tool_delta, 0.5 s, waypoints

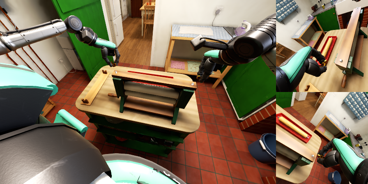R 248 271 316, 4 100 4, 24 -4 97, 8, tips 14 30 125, 24 49 125, 6 57 125, -10 42 58, -22 41 53. L -133 309 474, 10 99 -8, -83 4 -56, 12, tips 15 -30 124, 23 -56 125, 6 -57 125, -10 -42 57, -22 -41 52. Base. Head 32 47. Camera 561, -1 75 66, 100 2 0

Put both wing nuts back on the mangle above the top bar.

R506501510500500501492t501510497i500501500m500495498r500499500l500500500 L544518471507498440488t500492498i499504499m500503499r500500500l500500500 B500501500
